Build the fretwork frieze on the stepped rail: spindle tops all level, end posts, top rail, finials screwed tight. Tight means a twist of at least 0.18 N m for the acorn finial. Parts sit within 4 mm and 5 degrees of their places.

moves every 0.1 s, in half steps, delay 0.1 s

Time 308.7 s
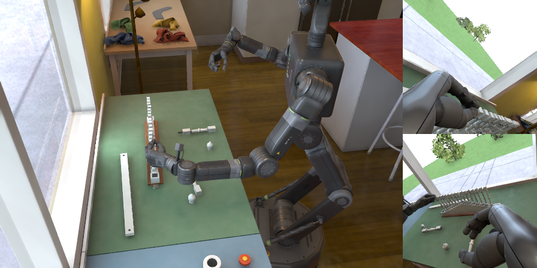C537 R523706665513550414401500485024t515527624i524566625m506566625r490540566l478539559e612711703 L451727538483505598599499517000t515458624i524450626m508448626r490459562l478460556e558731512

L500482497t500502500i501494501m499499499r500500501l501501501
L501472489t500511500i501488501m499490499r500500502l501501502
L503466479t500516500i501482500m500484500r500501503l500501503
L512464461494500500500t500514500i500484500m500485500r499500502l500500502
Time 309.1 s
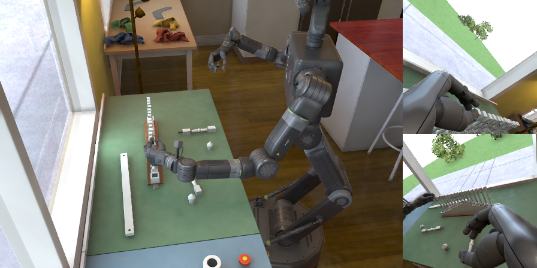C537 R522707665513550414401500485024t515527624i524566625m506566625r490540566l478539559e612711703 L451724537483507598599497517007t515465624i524444627m507442625r491459563l479461558e559732511

L519464455489500499500i499490499r499500502
L527482470478498495500l500500501
L532506494468498493500t501500500i500500499m500501500r500500501
L533524511461498491500t500505500i500495500m500496500
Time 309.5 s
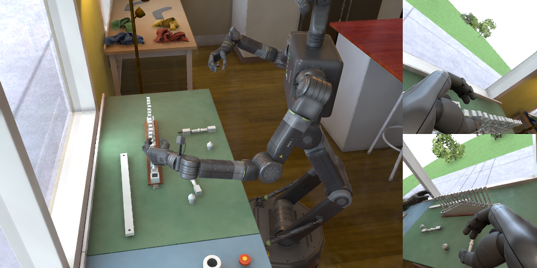C537 R522706665513550414401500485024t515527624i524566625m506566625r490540566l478539559e612711703 L455720531483517597598497518030t515475624i523431625m507430625r490460566l478461560e561731504

L533526517460498490500m500495500
L534526518460498490500
L534526518458498491500t500502500
L534526518458498491500
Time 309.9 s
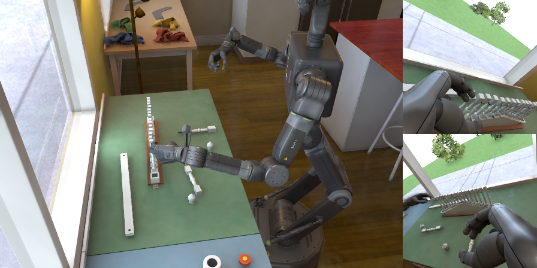C537 R522707665513550414401500485024t515527624i524566625m506566625r490540566l478539559e612711703 L461726534483542589598495521039t515480624i523426626m507426625r490460566l478461560e566732499

L531526518458498491500
L531526518458498491500
L530528520460498490500
L530528520460496490500
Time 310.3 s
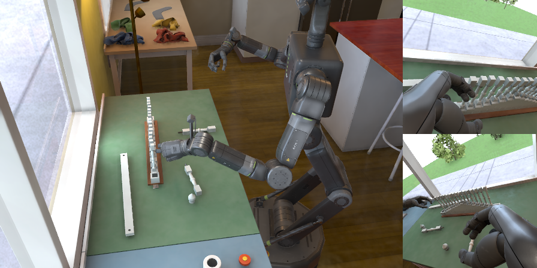C537 R522707665513550414401500485024t515527624i524566625m506566625r490540566l478539559e612711703 L467732537485565574597495523039t515480624i523426626m507426625r490460566l478461560e569731496

L530526520458496491500
L530526520458498491500
L530526520458498491500
L530528520460498490500
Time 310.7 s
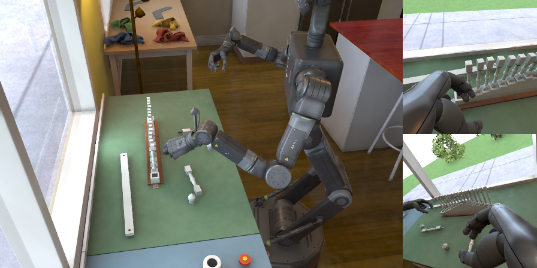C537 R522707665513550414401500485024t515527624i524566625m506566625r490540566l478539559e612711703 L473738540489584554596496527039t515480624i523426626m507426625r490460566l478461560e569731496

L531530521460498490500
L531530521460498490500
L531530521458498491500
L531532521458496491500
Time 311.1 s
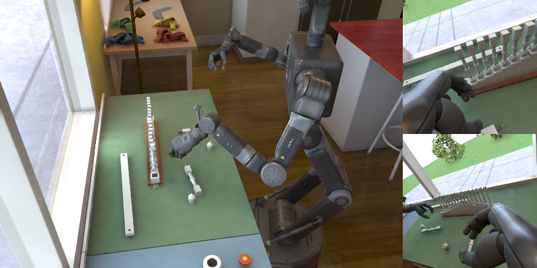C537 R522707665513550414401500485024t515527624i524566625m506566625r490540566l478539559e612711703 L479744543494595530595497530039t515480624i523426626m507426625r490460566l478461560e567731498

L531536521459496492500
L525552518461498491500
L517564514464498491500
L508562506474498494500
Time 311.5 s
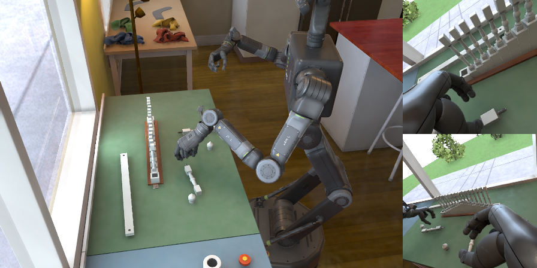C537 R522707665513550414401500485024t515527624i524566625m506566625r490540566l478539559e612711703 L484752546499600504595500532039t515480624i523426626m507426625r490460566l478461560e564732503

L503546503483498496500
L502526499493500498500
hold
hold
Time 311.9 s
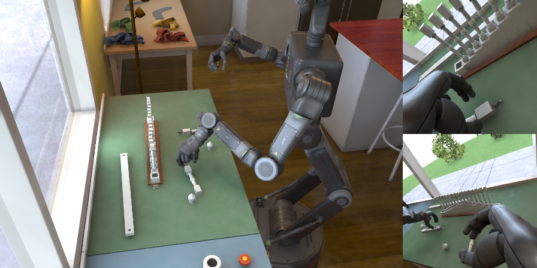C537 R522707665513550414401500485024t515527624i524566625m506566625r490540566l478539559e612711703 L485760547502600494594500533039t515480624i523426626m507426625r490460566l478461560e564733506

hold
L499506498
L497516500
L497530500
L497536500500502500500
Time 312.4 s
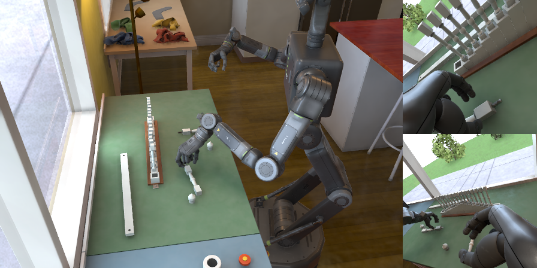C537 R522707665513550414401500485024t515527624i524566625m506566625r490540566l478539559e612711703 L485762547502600494594500533039t515480624i523426626m507426625r490460566l478461560e564733506

L497538500
L500532500t500497500i500503500m500503500
L500526500t500496500
L502520499t501487498i500507499m499506498r500500498l501499498
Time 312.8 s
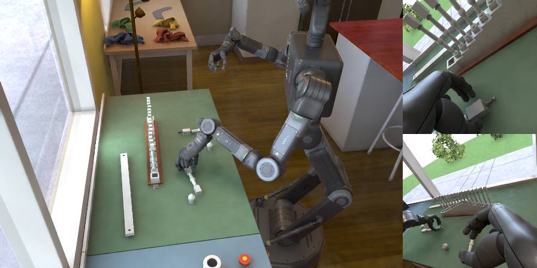C537 R522707665513550414401500485024t515527624i524566625m506566625r490540566l478539559e612711703 L484768547502600493595500532038t515480624i523427626m507426625r490460566l478461560e566734507

L499512498t500498500i500502500m499502500r501500500l501500500
Lt500503500i500499500m500499500r500500501
Lt500505501m500498501
Lt500499500i500503500m500502500
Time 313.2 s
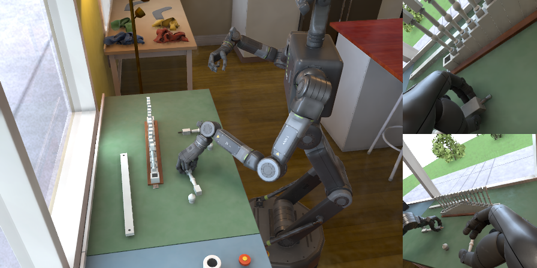C537 R522707665513550414401500485024t515527624i524566625m506566625r490540566l478539559e612711703 L484771547502600493595500532029t515475624i523431625m506430625r490460566l479461560e567734507

Lt500496500i500505500m500504500
Li500505500m500505500
Lt500497500i500505500m500504500
Lt500497500i500505500m500504500
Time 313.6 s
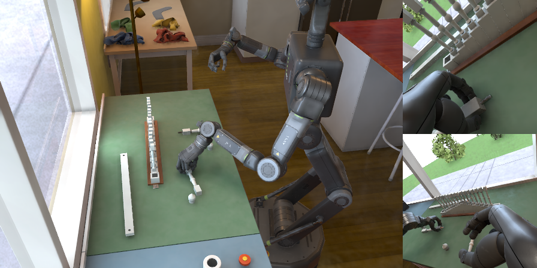C537 R522707665513550414401500485024t515527624i524566625m506566625r490540566l478539559e612711703 L484771547502600493595500532025t515473624i523434625m506433625r490460566l479461560e567734507

Li500505500m500505500
Lt500502500i500499500
Lt500499500i500502500m501500500
Lt501484496i499508498m500505498r500500498l500500498
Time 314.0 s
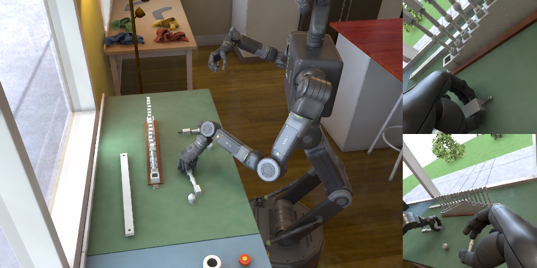C537 R522707665513550414401500485024t515527624i524566625m506566625r490540566l478539559e612711703 L484771547502600493595500532022t515474624i524437626m506438625r490460566l479461560e567734507

Lt503469489i498516494m499512494r500500497l500500497
L500498497t505462483i497520492m499517491r500500497
L500486497r500500497l501499497
L500470497t505463483i496520491m499518491r500500497
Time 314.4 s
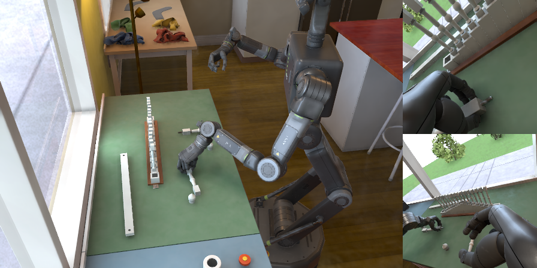C537 R522707665513550414401500485024t515527624i524566625m506566625r490540566l478539559e612711703 L484771547502600493595500532017t515470624i525439625m507438625r490460563l479461557e567734507

L500440494504500502500r500500497l501499498
L499418490511500501500r500500497l500500498
L499412483522502505500e495490470
L498420476532502507500t506462482i496519492r500499497l500500498e506490461
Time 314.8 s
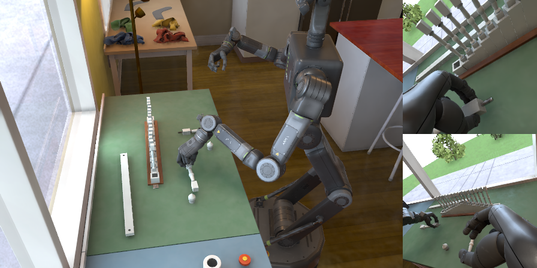C537 R522707665513550414401500485024t515527624i524566625m506566625r490540566l478539559e612711703 L484760546501600498595500532017t514471624i525440625m509438625r490460559l479460554e566734506

L498430473539504509500
L497434471542504509500
L496436474542504509500t507462482m496518491r500499499l500499499
L496436474542504509500
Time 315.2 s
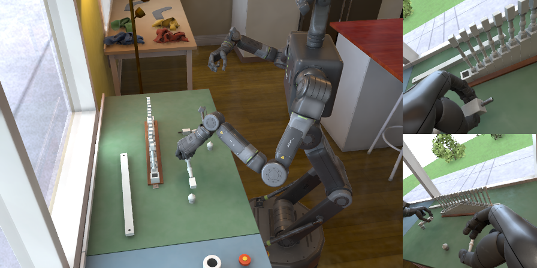C537 R522707665513550414401500485024t515527624i524566625m506566625r490540566l478539559e612711703 L484747543495597522596498529017t514470624i525440625m509438625r490459557l479460552e568732498

L496436474542504509500
L495438473543504511500r499499499l500499499
L494442474543504511500
L488446473542504509500
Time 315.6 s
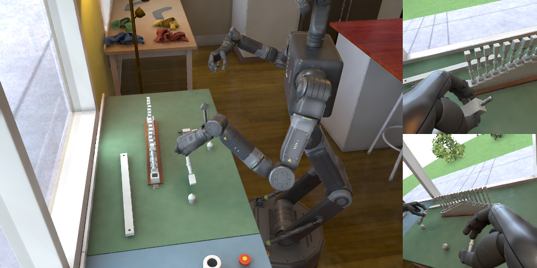C537 R522707665513550414401500485024t515527624i524566625m506566625r490540566l478539559e612711703 L483735539490587548596497526017t515471624i524439625m506438625r490458556l478458551e572732493

L482450473542504509500
L474454472542504509500
L465462472542504509500
L459468470540504510500
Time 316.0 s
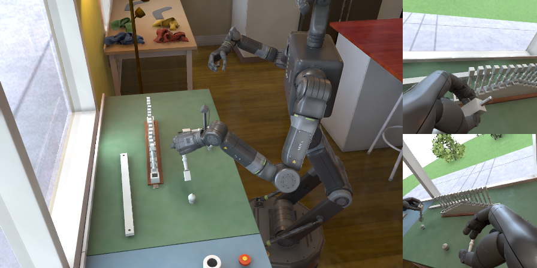C537 R523707665513550414401500485024t515527624i524566625m506566625r490540566l478539559e612711703 L479725535487571570597496522017t515471624i524439625m506438625r490458556l478458551e575731491

L450476469540502510500
L442482468543502511500
L434490469542502509500
L429496468542504509500
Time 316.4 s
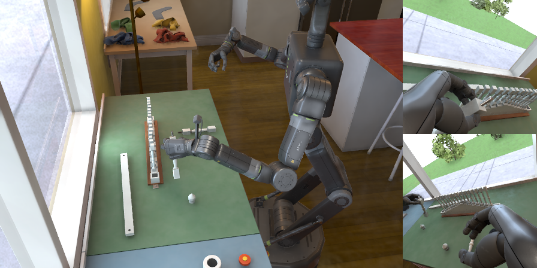C537 R523707665513550414401500485024t515527624i524566625m506566625r490540566l478539559e612711703 L469720530484548586598497519017t515471624i524439625m506438625r490458556l478458551e572731493

L426500468540504510500
L426502471540504510500
L433514486539502509500
L444528502536502509500
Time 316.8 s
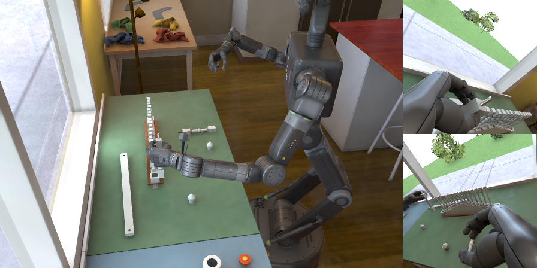C537 R522707665513550414401500485024t515527624i524566625m506566625r490540566l478539559e612711703 L456719525485523596599499516017t515471624i524439625m506438625r490458556l478458551e562729497

L467538517526500506500
L486532520515500503500
L499518514506500500500
L501506504
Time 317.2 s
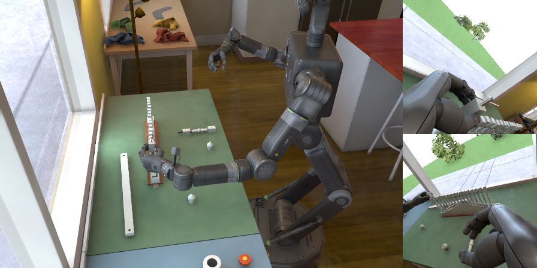C537 R522707665513550414401500485024t515527624i524566625m506566625r490540566l478539559e612711703 L449725528485507599599500515017t515471624i524439625m506438625r490458556l478458551e555728505

L502500499t508462482i496520492m500517492r500499500
hold
hold
L500502503500500497500
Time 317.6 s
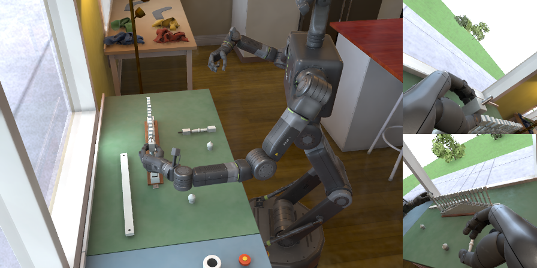C537 R522707665513550414401500485024t515527624i524566625m506566625r490540566l478539559e612711703 L450725528485507599599500515017t517470624i525439626m508439625r490457556l478458551e555728506

L500506506
L499510508500500494500
L499512508
L500512506
